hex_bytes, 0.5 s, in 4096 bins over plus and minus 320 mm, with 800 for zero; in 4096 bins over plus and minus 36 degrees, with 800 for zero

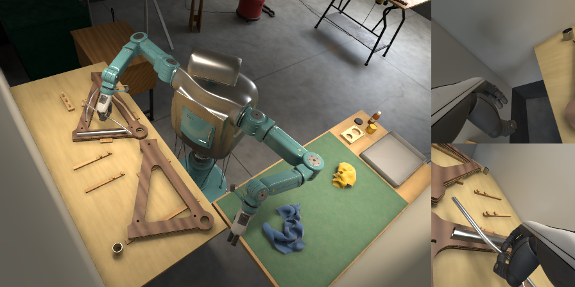R -370 1201 1002, 0 100 0, -36 0 -93, 0, tips 18 36 106, 19 55 108, 7 45 62. L 255 1105 403, 0 100 0, 33 0 94, 38, tips 16 -20 124, 21 -73 125, 4 -73 125. Base. Camera 1275, 13 79 60, 99 -16 0

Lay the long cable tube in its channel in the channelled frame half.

800800800800800800FE680080080080080080080080080080080080080080080099E80080080080080080080080080080180E4C4
